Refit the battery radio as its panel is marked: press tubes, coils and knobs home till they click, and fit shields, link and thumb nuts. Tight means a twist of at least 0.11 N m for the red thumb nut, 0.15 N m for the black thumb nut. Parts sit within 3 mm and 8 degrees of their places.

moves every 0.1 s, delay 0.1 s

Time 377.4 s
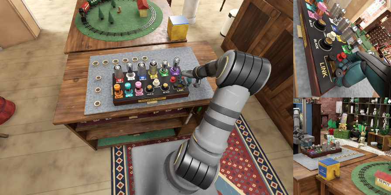C556 R551661379500600500422500562032t513517605i518562606m504562606e554568308 E491556

R501502499499433500500t500507500i500494500m500494500
R501502499499434500500t500507500i500493500
R501501499499443500500t500501500i500493500m500494500
R500501499499457501500m500494500
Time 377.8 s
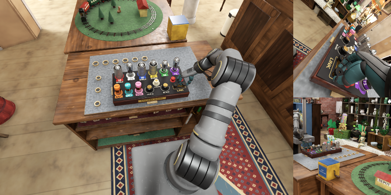C556 R552661379501600500400501491022t513522605i518556606m504556606e556582318 E491556

R500501500500484500500i500499499m500494499
R500501500500509500500t500504499i499495499m500499499
R500501500500535500500t500509498i499493498
R500501500500553500500t501513497i499490498m500498499e500460475
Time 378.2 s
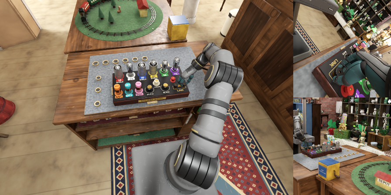C556 R552661378500600500403500474020t513521605i518555606m504553605e556583319 E491556

R500501500500563500500t501512497i500491498m500497499
R500501501500567500500t501509498i500493498m500498499
R500501501500568501500t502510498
R500501500500568500500t502512497i499493497
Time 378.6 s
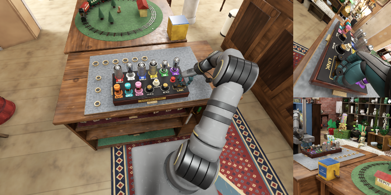C556 R551661379500600500409500541019t512521605i518553606m504553605e555569310 E491556

R500501500500568500500t502513497i499493498
R500501500500568500500t503514497m500498500
R500501501500568500500t503513497
R500501501500567500500i499492498
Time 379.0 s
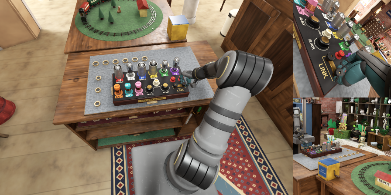C556 R551661379499600500464500593019t512521605i518553606m503553605e549560301 E491556

R500501501500567499500m500498499e478490493
R500501501500567499500
R499502500500568499500
R499502500500568500500
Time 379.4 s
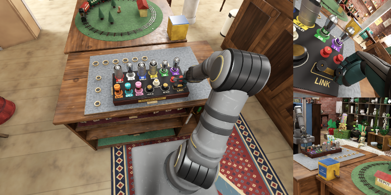C556 R552661379499600500538500592019t512521605i518552606m503552605e542558301 E491556

R499501500500567500500
R499501501500567500500t504514496
R499501501500567500500
R499502501500567500500
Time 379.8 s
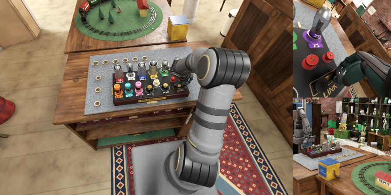C556 R552661379499600501592500540018t512521605i518553606m503552605e538564309 E491556

R499502501500567500500
R499501501499566500500t502510498i500494498m500499500
R499501501499557500500t501503500i500498500
R499501502499545500500t500499500i499500500m500501500
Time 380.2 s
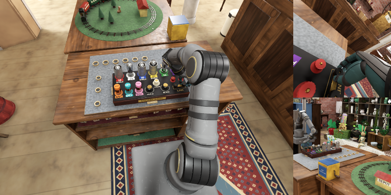C556 R552661378500600500594500466019t513522605i518554606m503553605e537576320 E491556

R500502502500527500500t500498500i499501500
R500502501500514500500t500497500m500502500
Rt500497500i500501500
Rt500495500i500506499m500506500
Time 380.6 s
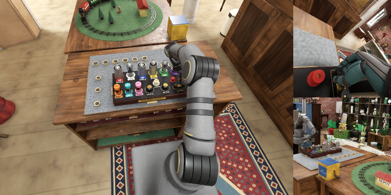C556 R552661379500600500578500438023t512520605i518556606m503555605e537581323 E491556

Ri500508499
Rt500499500
Ri500502500
Ri500499500
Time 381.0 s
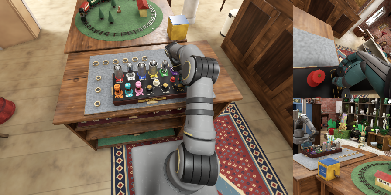C556 R552661379500600500578500437032t512517605i518563606m503561606e537581323 E491556

R501500501
hold
hold
R501501500
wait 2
R500501500500489500500
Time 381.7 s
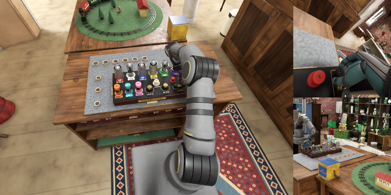C556 R552661379500600500578500438032t512517605i518562606m503561606e537581323 E491556

R500501500500477500500
R500501500500459500500
R500501500500446500500
R500501500500437500500
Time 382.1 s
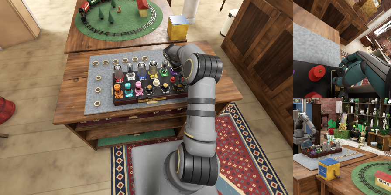C556 R552661379500600500595500470032t512517605i518562606m503561606e537574318 E491556

R499501500500434500500
R499501499500433500500
R499501499500433500500
R499501499500432500500
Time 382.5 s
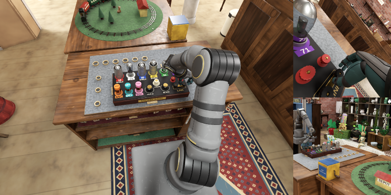C556 R552661379500600500590500544032t512517605i518562606m503561606e539563308 E491556

R498501499500432500500
R499501499500432501500
R499502499500433501500
R500502499500433501500
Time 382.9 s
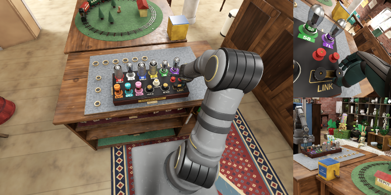C556 R552661379500600500534500594032t512517605i518562606m503561606e544558300 E491556

R500502499500433501500
R500503498500433501500
R501503497500433500500
R502502498500433500500e518522522
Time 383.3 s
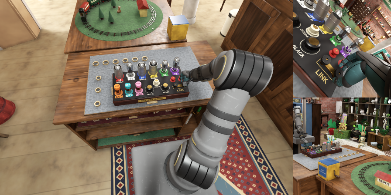C556 R551661379500600500460500591032t512517605i518562606m503561606e549561302 E491556

R502502499500432500500
R502502499499432500500
R501502499499432500500t500504500i500496500m500497500
R501502499499433500500t500506500i500494500m500494500
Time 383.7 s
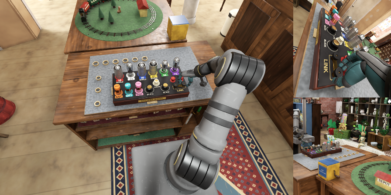C556 R552661379501600501407500537031t512518605i518561606m503561606e555571311 E491556

R501502499499435500500i500494500
R501501499499444500500t500505500i500493500m500494500
R501501499499458500500t500500499i500493500m500494500
R501501499499483500500i500499500m500497500
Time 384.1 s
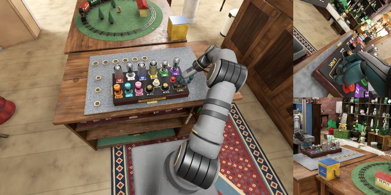C556 R552661378500600500404500472021t513522605i518556606m503554606e555584320 E491556

R500501499499509500500t500505499i500495498m501499499
R501501500500535500500t501511498i500493497m501498498
R500501500500553500500t501513497i500491497m500497498e500460475
R500500500500564500500m500496498
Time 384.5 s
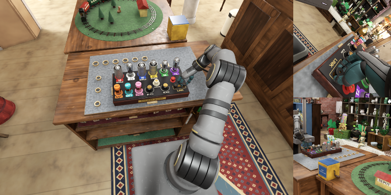C556 R552662378500600500400500495019t512523604i518554605m504554605e556580317 E491556

R500500500500568501500
R500500501500568501500t502511497
R500500501500568500500
R500500501500568500500
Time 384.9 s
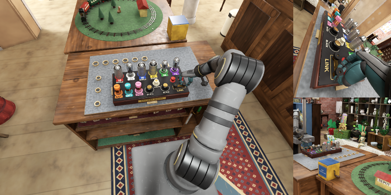C556 R551662379500600500424500565019t512522604i519554605m503553605e553566307 E491556

R500501501500568500500
R500501501500568500500
R501501501500568500500
R501501500500567499500t503512497i499494498e487491490
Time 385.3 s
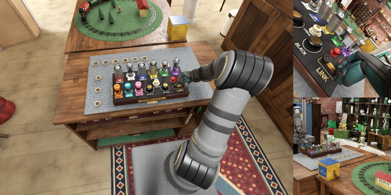C556 R552662379499600500491500600019t512521604i519553605m503553605e547559301 E491556

R501501500500567499500
R501501500500567499500
R500501500500568499500t503514497m500499500
R500501501500568499500
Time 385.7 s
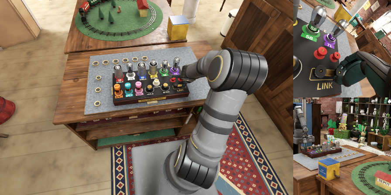C556 R552661379499600500563500578019t513521604i518553605m503553604e543559302 E491556

R500501501500568500500
R500501501500568500500
R500501501500567500500
R500501501500567500500
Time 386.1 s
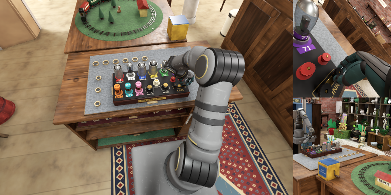C556 R552661379499600500599501512018t513522605i518554605m503553605e539567312 E491556

R501501501500566500500t502509498i499495499e500540533
R501501501500557500500t501503500i500498500m500499500
R501501501499545500500t500499500i500500499m500501500
R501501501500528500500t500499500i500501500
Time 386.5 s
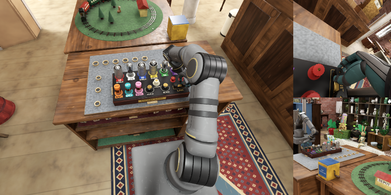C556 R552661378500600500585500448020t513521605i519554605m503554605e539579321 E491556

Rt500498500i500502500m500502500
Rt500498500i500503500m500503500
Rt500495500i500506500m500506500
Rt500497500m500506500
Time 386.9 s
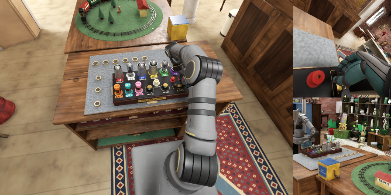C556 R552661379500600501578500438026t512518605i519558605m503557605e540581323 E491556

hold
Ri499501500
hold
R500501500500499500500
R500501500500493500500
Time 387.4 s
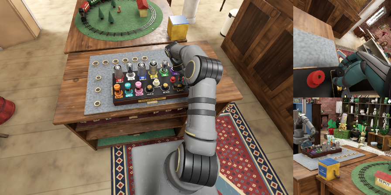C556 R552661379500600501578500438032t512517605i518561605m503562605e540581323 E491556

R500501501500482500500
R500501501500467500500
R500501501500451500500
R500501500500439500500
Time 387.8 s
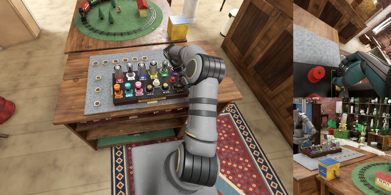C556 R552661379500600501593501464032t512516605i518561605m503562605e540576319 E491556

R500501500500433499500
R499501499500430499500
R498501499500430500500
R498501499500430500500
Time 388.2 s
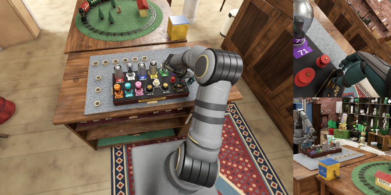C556 R552661379500600501592499540032t512516605i518561605m503562605e542564308 E491556

R498501499500430500500
R499502499500430500500
R499502499499429500500
R500502499500430501500
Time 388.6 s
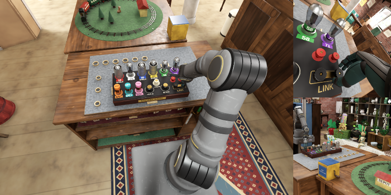C556 R552661379501600500535500593032t512516605i518561605m503562605e546558300 E491556

R500501499500430501500
R500502498500430501500
R501503497499430500500
R502503498499430500500
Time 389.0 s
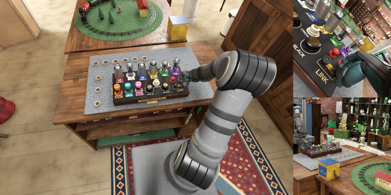C556 R551661379500600500458500591032t512516605i518561605m503562605e550561302 E491556

R503502499500430500500
R502502499500430501500
R502502499499430501500
R502502499499430500500
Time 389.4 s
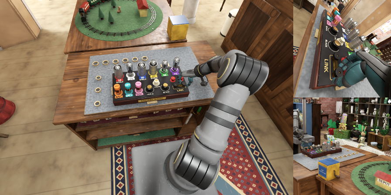C556 R551661379500600501405500533032t512516605i518561605m503562605e557572311 E491556

R501502499499430500500
R501501499499430500500t500507500i500495500m500495500
R501501499499430500500
R501501499499436500500t500507500i500495500m500495500
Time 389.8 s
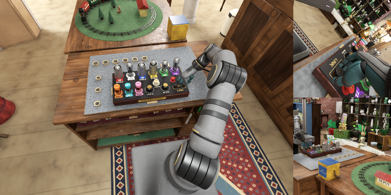C556 R552661378500600500411500455024t512521605i518558605m503558605e556589322 E491556

R500501500500447500500t500506500i500494500m500495500
Rt500500499i500499500m500495500
R499500500500495500500t500505498i500497499m501499499
R500501500500522500500t500510497i500495498m501499499e506484494
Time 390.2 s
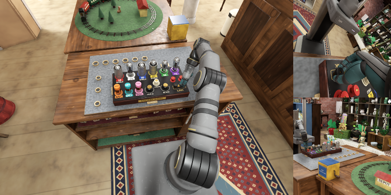C556 R552661378500600500439500421021t513522605i518556606m503555606e551598327 E491556

R500501500500545500500t500512497i500494498
R500500500500559500500t500509498i500496499
R499500500500566500500m500498499
R499500501500567500500i499496499m500497499
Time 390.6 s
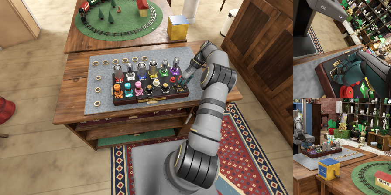C556 R552662378500600500406500466020t513523604i518556605m504556605e556586321 E491556

R499500501500568500500t501509498i499495499
R499500501500568501500
R499500501500568501500
R499501501500567500500t501511497i500495498
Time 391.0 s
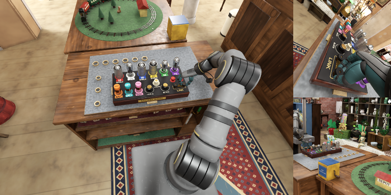C556 R552661379500600500409500541019t513523605i518555605m504555605e556571310 E491556

R499501501500567500500t501513496i500494498
R500501501500567500500
R500500501500567500500t501513497i499496499
R500500501500567500500
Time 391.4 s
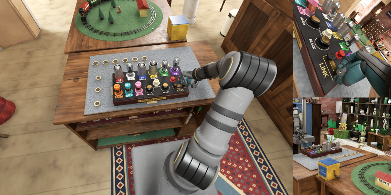C556 R552661379499600500463500593019t512522605i518554605m504554605e551561302 E491556

R500500501500568499500
R500501501500568499500e478493498
R500501501500567499500
R500502501500567499500t503514497
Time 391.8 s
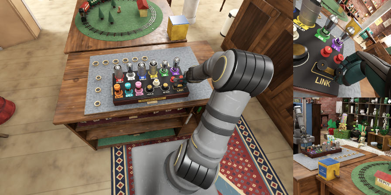C556 R552661379499600500538500592019t512522605i518554605m504554605e545558300 E491556

R500502501500567499500t503514496
R500501501500567499500
R500501501500567500500
R500501501499562500500t504513497i500495499
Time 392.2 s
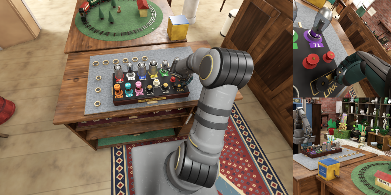C556 R552661378500600501591500541019t510523605i518555605m504554605e540563308 E491556

R500501502499552500500
R500501503499536500500t508513497
R500501503500520500500
hold
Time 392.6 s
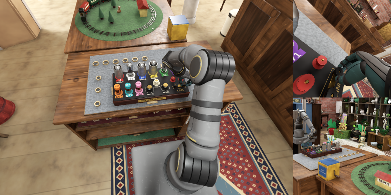C556 R552661378500600499600500493018t508524604i519555605m504554605e539570315 E491556

Rt510512497i499494498
hold
hold
Rt505506499i499497499
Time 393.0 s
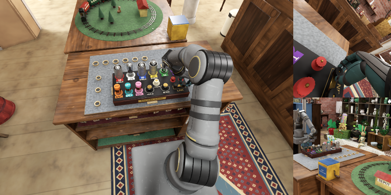C556 R552661378500600500600500491018t509524604i519555605m504554605e539570315 E491556

Rt499500500i500500501m500499500
R501501503500498500500t500499500i500501500m500501500
R501501502500496500500t501498500i500502500m500502500
R500501502500488500500t501498500i500502500m500503500
R500501501501477500500t501498500i500503500m500504500
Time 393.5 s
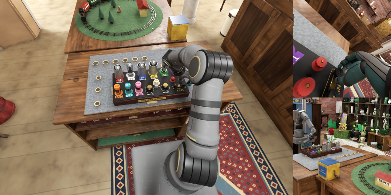C556 R552661379500600500600500494022t507521604i519557605m504555605e539570315 E491556

R500502501501461500500t503495500i500504500m500505500
R500501501500448500500t504496500i499504500
R499501500500440500500m500503500
R499501500500437500500t503505500i499496500m500498501
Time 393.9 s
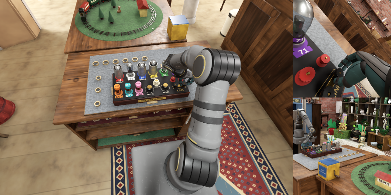C556 R552661379500600500593500537031t511517605i518561605m504560605e540563308 E491556

R499501499500436500500t502507500i500495500m500496501
R499502499500437500500t501506500i500494500
R500502498500445500500t500500499i500494500m500494500
R500502498500457500500t499499500i500494500m500494500
